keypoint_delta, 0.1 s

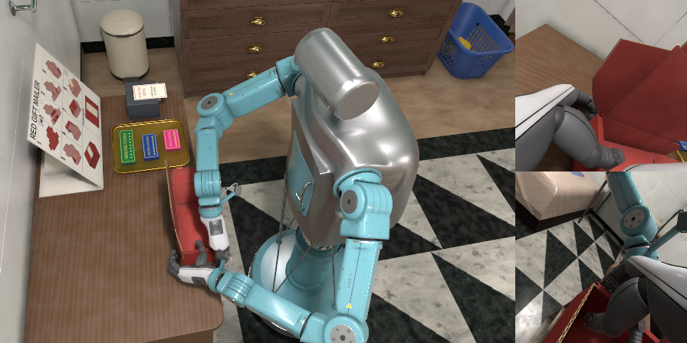R -9 1193 637, 0 100 1, 24 1 -97, 36, tips 15 22 124, 20 73 125, 3 72 125. L -102 1177 633, -27 29 92, 90 -28 35, 57, tips 17 -10 124, 21 -82 125, 4 -83 125. Base. Camera 1234, 7 78 62, 100 -8 0

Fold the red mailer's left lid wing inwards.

R499469499499500508502500493t500496500i501503500m500504501 L501508500486505494514495505t487491498i500501500m500501500 B500500500
